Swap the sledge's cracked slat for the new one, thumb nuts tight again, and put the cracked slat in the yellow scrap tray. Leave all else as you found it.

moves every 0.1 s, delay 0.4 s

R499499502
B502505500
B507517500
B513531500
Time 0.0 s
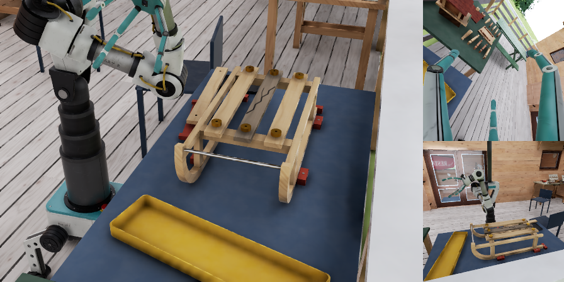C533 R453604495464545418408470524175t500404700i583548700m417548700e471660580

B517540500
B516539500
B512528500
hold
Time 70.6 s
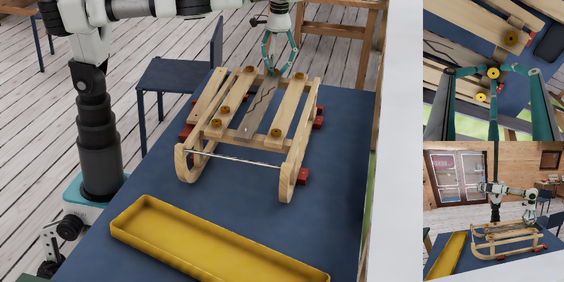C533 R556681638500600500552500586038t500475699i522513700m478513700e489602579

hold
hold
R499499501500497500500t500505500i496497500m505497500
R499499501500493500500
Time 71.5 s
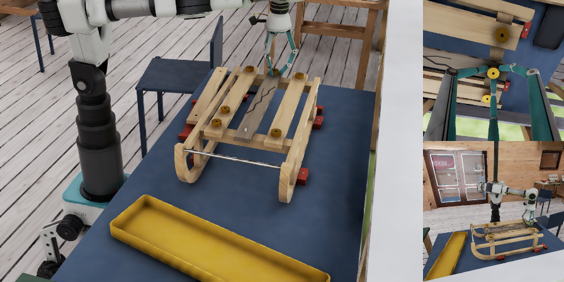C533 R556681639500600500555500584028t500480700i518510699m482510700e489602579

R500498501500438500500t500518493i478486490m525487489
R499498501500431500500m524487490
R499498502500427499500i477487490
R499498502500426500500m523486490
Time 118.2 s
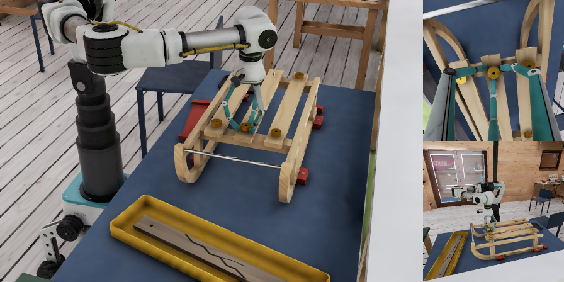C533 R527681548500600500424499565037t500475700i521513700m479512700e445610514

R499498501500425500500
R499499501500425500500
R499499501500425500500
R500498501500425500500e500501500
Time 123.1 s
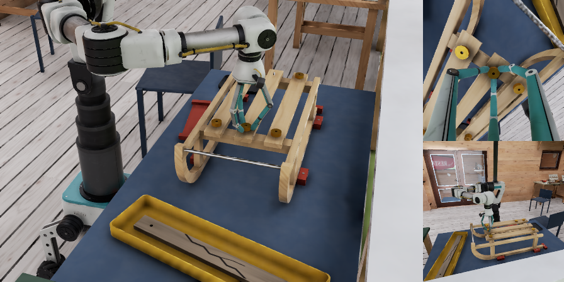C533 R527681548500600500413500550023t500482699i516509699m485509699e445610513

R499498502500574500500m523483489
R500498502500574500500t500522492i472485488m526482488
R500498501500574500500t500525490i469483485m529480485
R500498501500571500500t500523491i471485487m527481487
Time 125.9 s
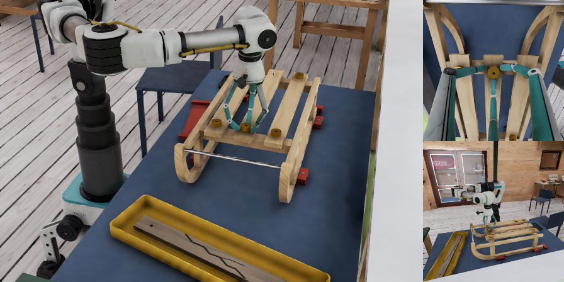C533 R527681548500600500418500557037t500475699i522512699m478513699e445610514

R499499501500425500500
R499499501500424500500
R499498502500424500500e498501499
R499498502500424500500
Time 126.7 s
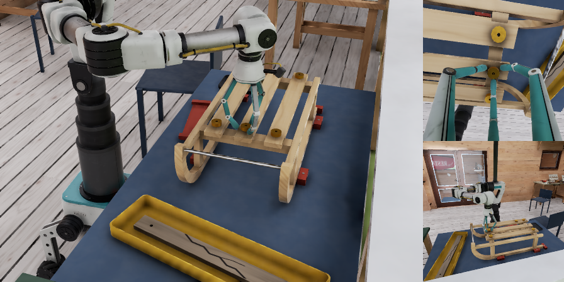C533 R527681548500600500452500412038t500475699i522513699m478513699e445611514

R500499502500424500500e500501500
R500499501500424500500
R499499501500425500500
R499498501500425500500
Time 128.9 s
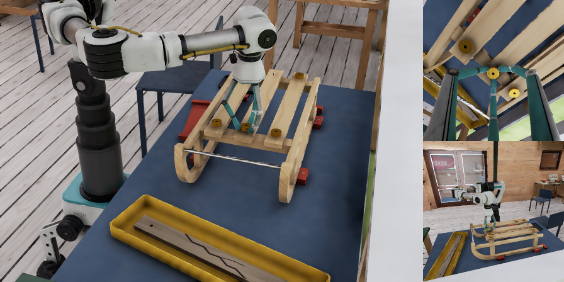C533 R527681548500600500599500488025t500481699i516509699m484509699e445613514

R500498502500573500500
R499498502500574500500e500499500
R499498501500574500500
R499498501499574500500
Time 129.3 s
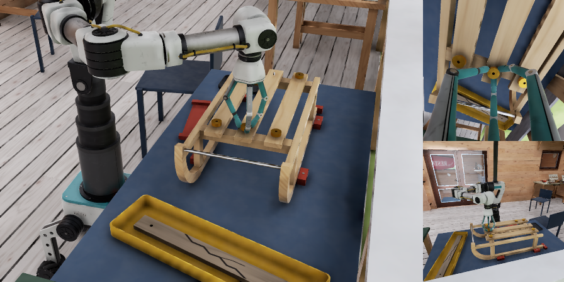C533 R527681548500600500571500430024t500482699i516509699m485510699e445612514

R499498502499574500500t500518494i476487490m524484490
R499498502499575500500e499497500
R499498502500575499500t500521493i472485488m527482488
R499498502500575499500
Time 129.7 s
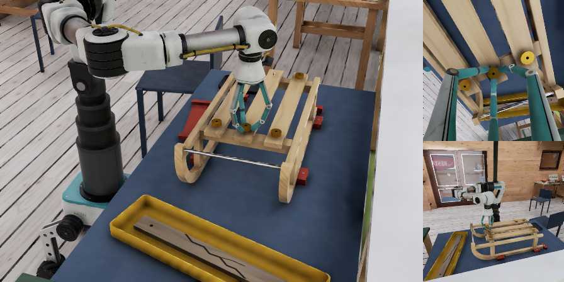C533 R527681548500600500497500400024t500482698i515509699m484510699e445612514

R499498502500574500500t500522492i471483487m529481487
R499498502500574500500t500524490i468482484m532480484
R500498502500574500500
R499498502500575500500e500497500
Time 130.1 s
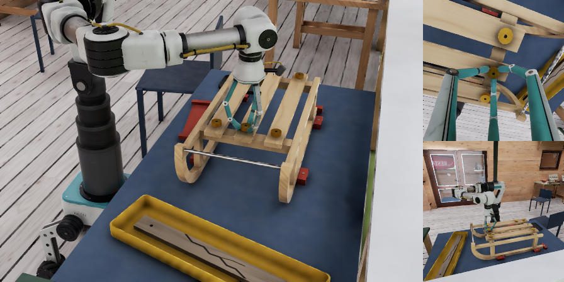C533 R527681548500600500425500434023t500482698i515509699m484509699e445611514

R499498502500575500500t500524491i467482484
R499498502499575500500
R500498502499574500500t500521493i471485487m527481487
R500498502500574500500t500523492i469483486m529480486
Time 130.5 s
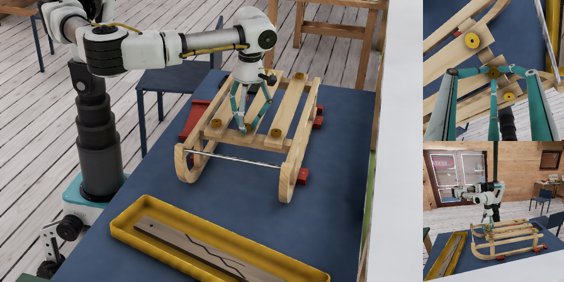C533 R527681548500600500400500500023t500483698i515509699m485510699e445611514

R500498502500574500500t500524491i467482484m531480484
R500498501500575500500m531480485e499497500
R500498501500575500500
R500498502500575500500
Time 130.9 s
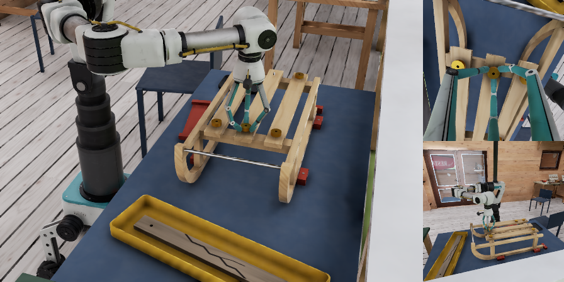C533 R527681548500600500440500580023t500482698i515509699m485509699e445610514

R500498502500574500500
R500498501499571500500
R500498501499564500500
R499498501499546500500
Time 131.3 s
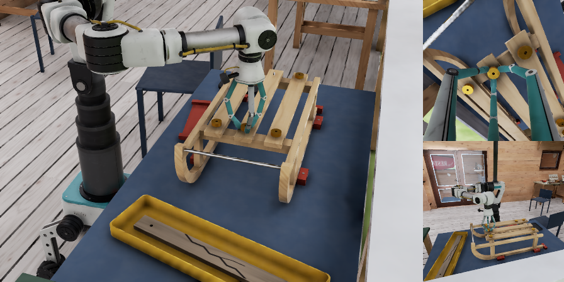C533 R527681548500600500518500598023t500482698i515509699m485509698e445609514

hold
hold
hold
hold
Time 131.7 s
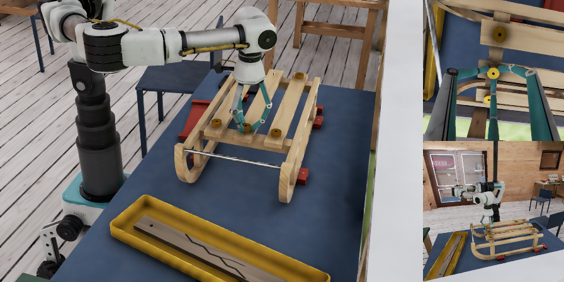C533 R527682548500600500574500567023t500482698i515509699m485509698e445609514

hold
R500498501500497500500t500512496i483491494m516489494
R500498501500492500500t500499500i500500501m500500501
R500498501500479500500i501500500m499501500
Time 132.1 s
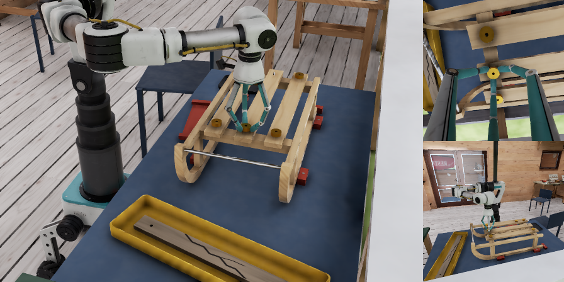C533 R527682548500600500583500555023t500482698i515509699m485509698e445609514

R499498501500464500500t500499500i501501500m499501500e500499500
R499499501500448500500t500499500i501500499m499501499
R499498502500436500500t500498500i502500500m498502500
R499499502500429500500
R499499501500426500500i502501500m498501500
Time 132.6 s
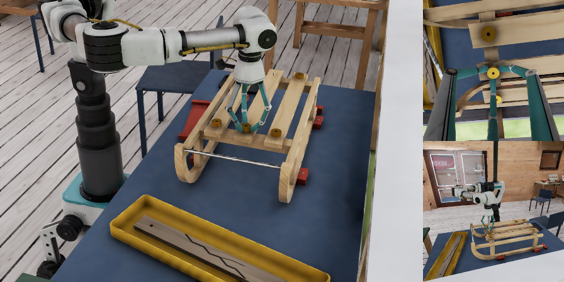C533 R527681548500600500576500565027t500480698i517510699m483509699e445609514

R499499501500425500500t500499500i502502500m498501500
R499498501500425500500t500498501i502502500m498501500e499503499
R499499501500425500500t500498501i502501500
R499499501500425500500
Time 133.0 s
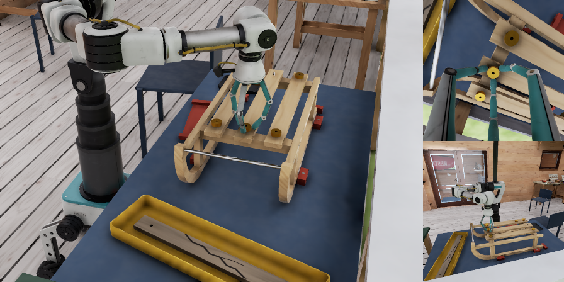C533 R527681548500600500507500600032t500478698i519511699m481511699e445609514

R499499502500425500500t500499500
R499498502500424500500e500502500
R499499501500424499500
R499498501500424499500
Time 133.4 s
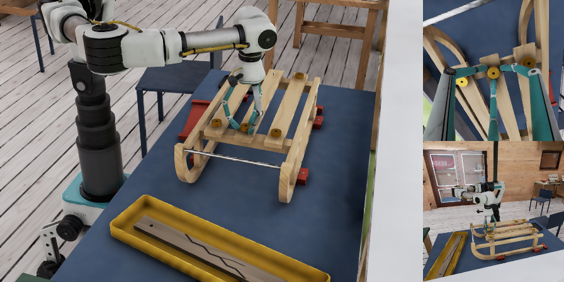C533 R527681548500600500431500572037t500475699i522513699m479512699e445610514

R499499501500425500500
R499498501500425500500e500500500
R500498502500425500500
R500498502500425500500
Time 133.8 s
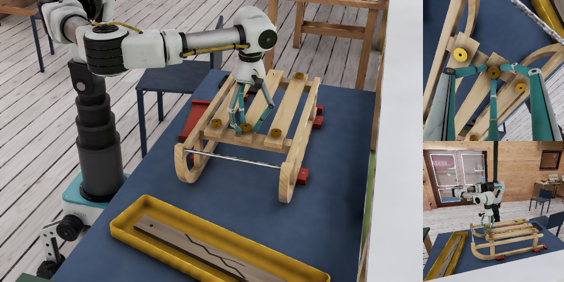C533 R527681548500600500400500497037t500475699i522513699m479512699e445611514

R499498501500425500500
R499499501500425500500
R499499501500424500500
R499499501500424500500e498501499
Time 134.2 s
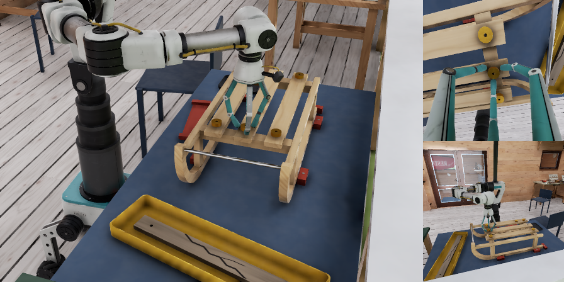C533 R527681548500600500435500424037t500475699i522513699m479512699e445611514

R499499501500424500500
R499499501500425500500
R499499502500425500500
R499499502500425500500
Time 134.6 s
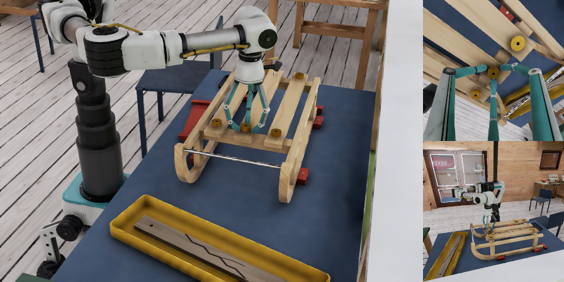C533 R527681548500600500513500401037t500475699i522513699m479512699e445612514

R500498501500425500500
R500498501500429500500e501502500
R500498501500448500500
hold
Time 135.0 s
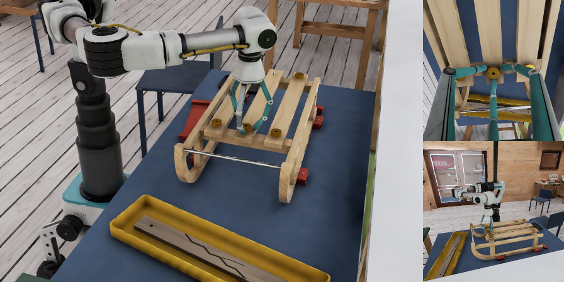C533 R527681548500600500582500443037t500475699i522513699m479512699e445612514

hold
hold
hold
R499499501
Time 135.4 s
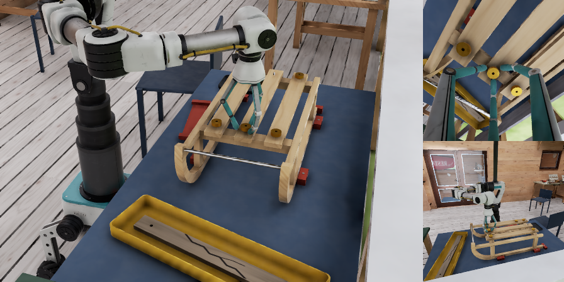C533 R527681548500600500600500503037t500475699i522513699m479512699e445612513

Rt500504500i496498500m503498500
hold
R499499501500502500500t500504500i496498500m503498500
R499499501500504500500t500504500i496498500m503498500
R499499501500508500500t500504500i496498500m503498500
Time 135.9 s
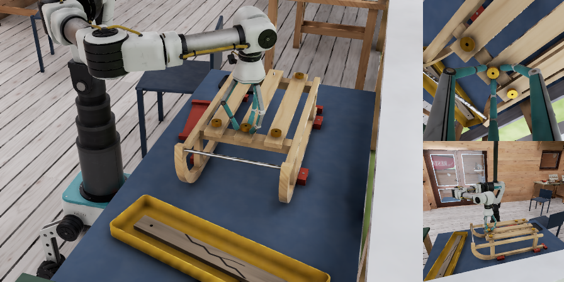C533 R527681548500600500600500505036t500476699i521512699m479512699e445612513

R499499501500514500500t500499500i501500500m503498500
R499499502500523500500t500509497i489493496m511494496
R499499502500535500500t500520493i475486490m523486491
R499498502500548500500t500524491i470484487m527483487e499497500
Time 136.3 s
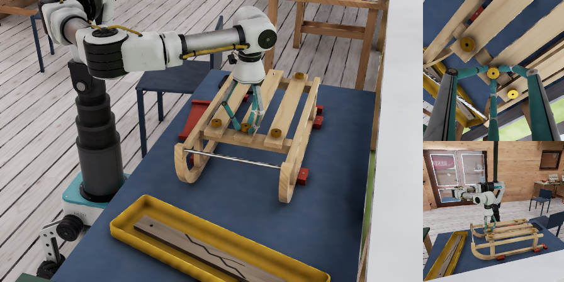C533 R527681548500600500600500502027t500480700i517510700m483510699e445612513

R499498501500558500500
R499498501500565500500i471484487m528482487
R499498501500568500500i470484486
R499498501500570500500t500523492i469483486m529481486
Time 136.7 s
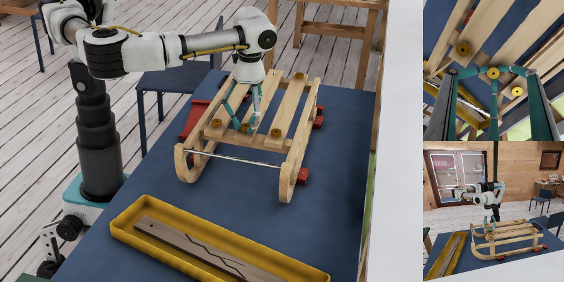C533 R527681548500600500597500476024t500482699i516509699m485510699e445612513

R499498501500570500500
R499498502500570500500t500524491i468483485m530481485
R499498502500570500500m530480485e500498500
R499498502499570500500t500525491i467482484m531480485
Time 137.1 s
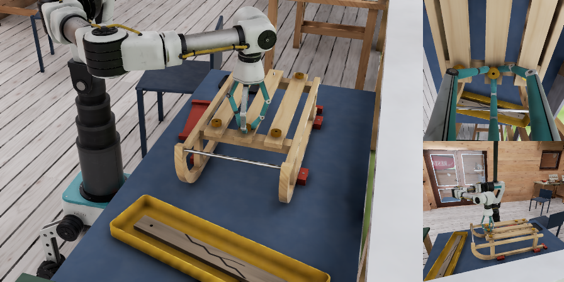C533 R527682548500600500558500419023t500482698i516509699m485510699e445612513

R499498501499570500500
R499498501500570500500
R499498501500570500500
R499498501500570500500e500498500
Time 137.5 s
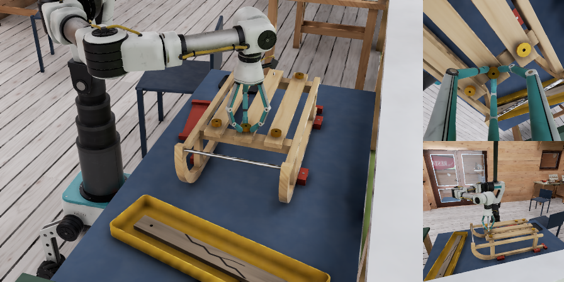C533 R527682548500600500475500403023t500482698i515509699m484509699e445611513

R499498502500570500500
R499498502500570500500
R499498502500570500500
R499498502500570500500
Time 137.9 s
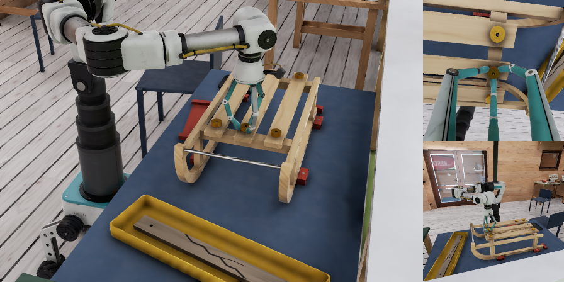C533 R527682548500600500420500440023t500482698i515509699m484509699e445611513

R499498502500570500500
R499498502499570500500e499498500
R500498502499570500500
R500498502499570500500
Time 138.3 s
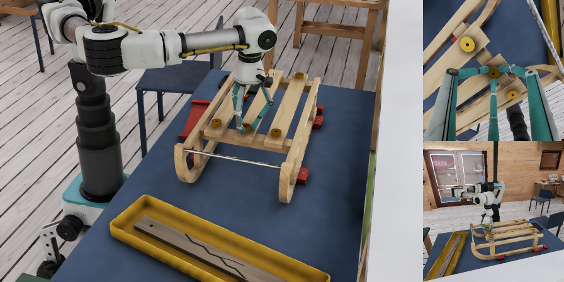C533 R527682548500600500403500523023t500482698i515509699m485509699e445611513

R500498501500570500500
R500498501500569500500
R500498501500567500500e500499500
R499498501500555500500
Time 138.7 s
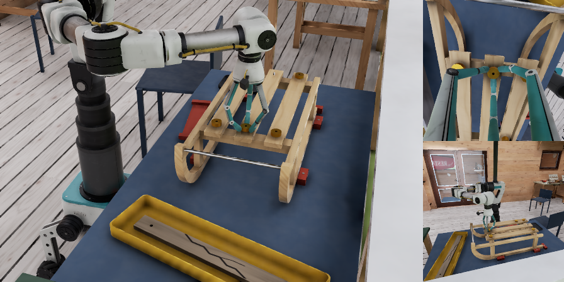C533 R527682548500600500438500579023t500482698i515509699m485509699e445610514

R499498501500535500500
hold
Rt500524491m532479484
hold
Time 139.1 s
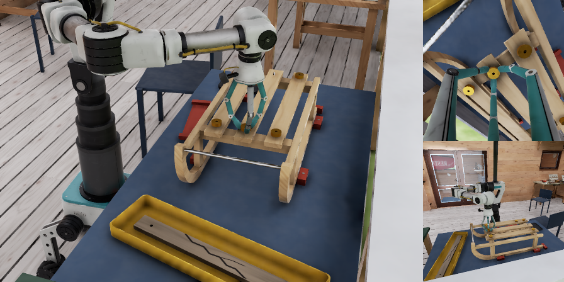C533 R527682548500600500509500600023t500482698i515509699m485509699e445609514

hold
R500498502499497500500t500518494i474486489m524484489
R500498502499491500500t500506498i491495497m509495497
R500498502500478500500t500499500i501500500m500501500
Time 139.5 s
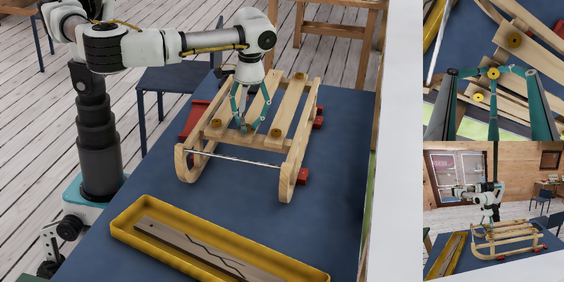C533 R527682548500600500530500595023t500482698i515509699m484509699e445609514

R500498501500464500500t500499500i501500500m499501500
R499498501500450500500t500499500i501501500m499501500
R499498501500440499500t500498500i502500500m498501500e499502499
R499499501500434500500t500497500i502500500m498502500
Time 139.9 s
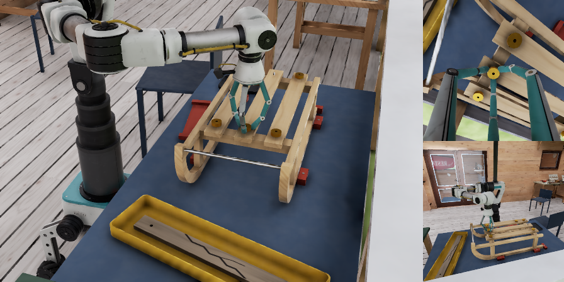C533 R527682548500600500522500598026t500480698i516510699m483509699e445609514

R499499501500432500500i502500500
R499499501500431500500t500499500i502501500m498501500
R499499501500430500500t500499500i502501500m498501500e498501499
R499499501500430500500t500499501i502501500
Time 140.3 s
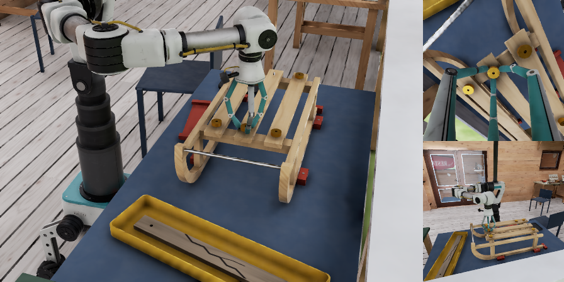C533 R527681548500600500463500593031t500478698i519511699m481511699e445610514

R499498501500430500500t500499501
R499499502500430500500
R499499501500430500500t500499500m499501500
R499499501500430499500
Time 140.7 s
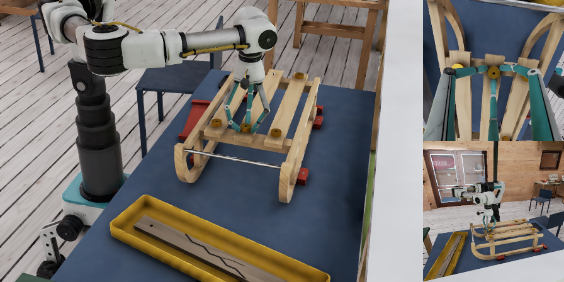C533 R527681548500600500409500541036t500476699i521512699m479512699e445610514

R499498501500430499500e499501499
R499498502500430500500
R499498502500430500500
R499498502500431500500
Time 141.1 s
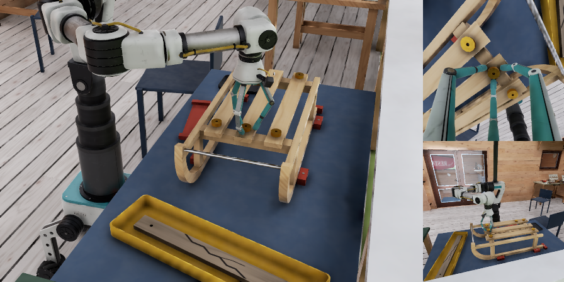C533 R527682548500600500406500465038t500475699i522513699m478513699e445611514

R499499501500431500500
R499499501500431500500
R500499501500430500500e500501500
R500499501500430500500
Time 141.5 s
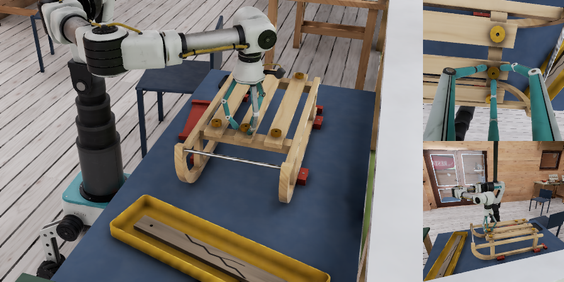C533 R527681548500600500449500414038t500475699i522513699m478513699e445611514

R499498501500430500500
R499498502500429500500
R499499501500431500500
R499499501500449500500
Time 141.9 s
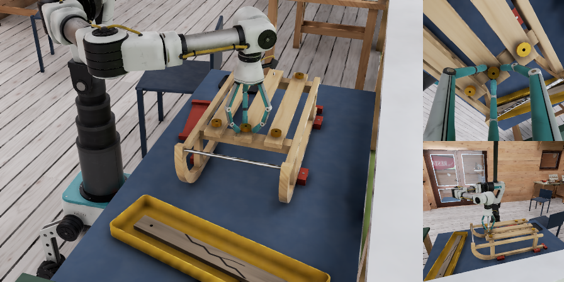C533 R527682548500600500523500403038t500475699i522513699m478513699e445612513

R499499501500471500500
hold
hold
hold
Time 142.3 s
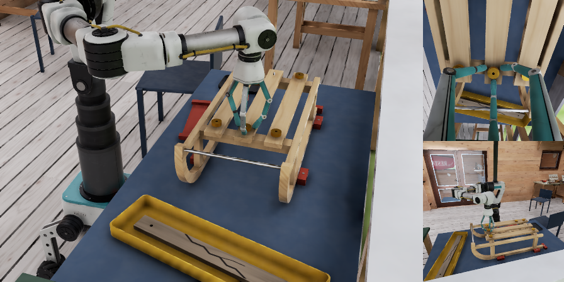C533 R527682548500600500587500451038t500475699i522513699m478513699e445613513

hold
Rt500505500i496498500m504497500
R499498501500501500500m508495500
R499498501500503500500t500505500i496498500m503498500
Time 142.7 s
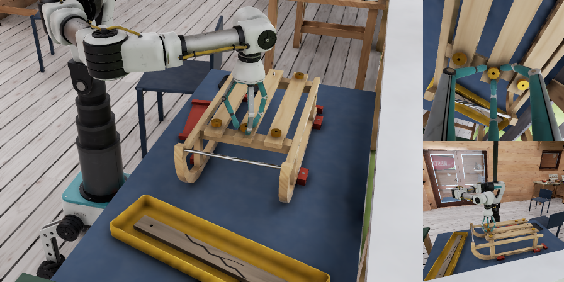C533 R527682548500600500592500460038t500475699i522513699m478513699e445613513

R500498501500506500500t500505500i496497500m504498500
R500499502500511500500t500501500i499499500m502499500
R500499502500518500500t500510496i487492495m514491495e500499500
R499499502500529500500t500521492i474486489m526484489
R499498501500541500500t500527489i467482484m534480483
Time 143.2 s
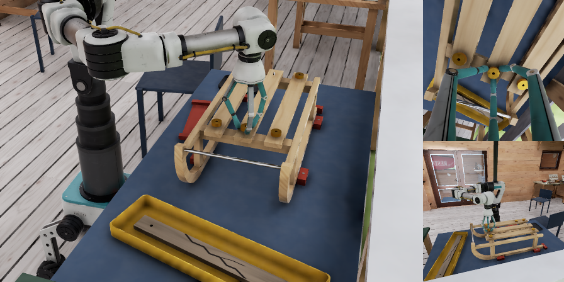C533 R527681548500600500591500458028t500480700i518510700m482510699e445613513

R499498501500553500500i468483485
R500498501500562500500i467483485m532479484
R500498502499567500500t500524491i467484485m531478484e499498500
R500498502499569500500
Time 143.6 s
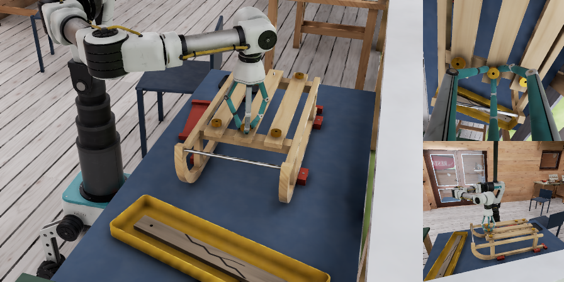C533 R527682548500600500576500435023t500482698i516508699m485510699e445612513

R500498501499569500500
R500498501500569500500
R499498501500570500500
R499498501500570500500e500498500
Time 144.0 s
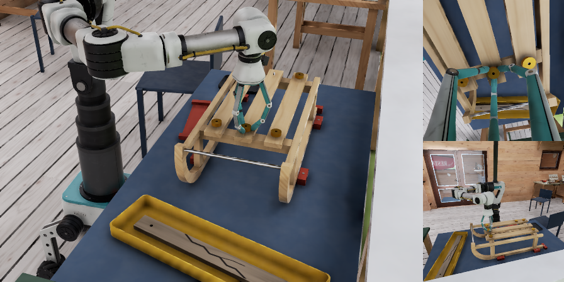C533 R527682548500600500516500401023t500482698i516509699m485510699e445612514

R499498501500570500500
R499498501500570500500
R499498501499570500500i467484485
R499498501499569500500
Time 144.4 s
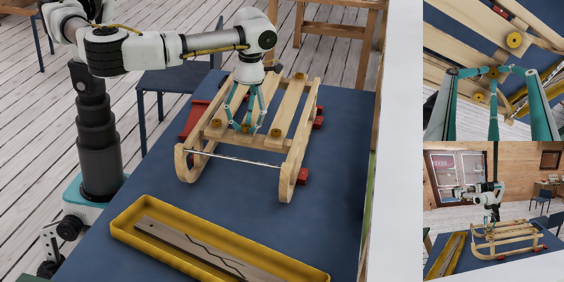C533 R527682548500600500443500418023t500482698i516509699m485510699e445612514

R499498502499569500500e500499500
R499498501500569500500
R499498501500570500500
R499498501500570500500
